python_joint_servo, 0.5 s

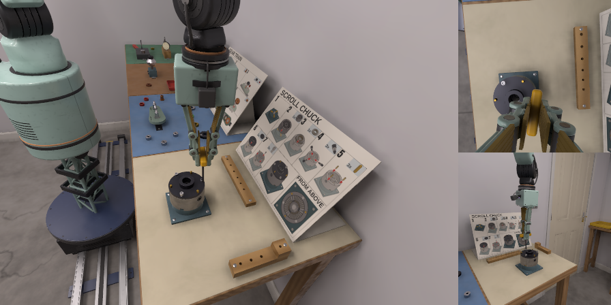R joints 108 41 97 0 41 47, -219 -767 1047, 0 0 -100, 42 -91 0, 14. Torso joints 220. Base. Camera -640 -920 1419, 77 15 -62, 27 -96 9
arm.servo_j([1.885, 0.718, 1.700, 0.000, 0.723, 0.827])
arm.gripper.move(0.014)
torso.move(0.220)
base.move(0.000, 0.000, 0.000)

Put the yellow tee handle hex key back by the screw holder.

arm.servo_j([1.884, 0.717, 1.703, -0.002, 0.719, 1.064])
arm.gripper.move(0.011)
